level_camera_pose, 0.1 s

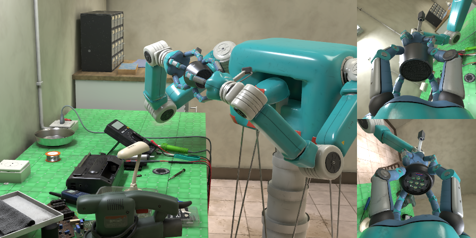R 49 224 1409, 53 15 -84, -74 -41 -54, 63, tips 0 -36 123, 38 0 123, 0 40 123, -39 0 123. L 68 229 1379, -53 -15 84, 80 24 55, 67, tips 0 38 123, 40 0 123, 0 -42 123, -41 0 123. Camera 572, 1 25 97, 100 -2 0
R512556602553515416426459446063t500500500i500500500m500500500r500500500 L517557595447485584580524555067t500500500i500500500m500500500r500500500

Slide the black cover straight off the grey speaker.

R512556602553515416426459446010t500513497i482501495m499481496r519501495 L517557595447485583580524555046t500461480i444500462m500556463r556500462
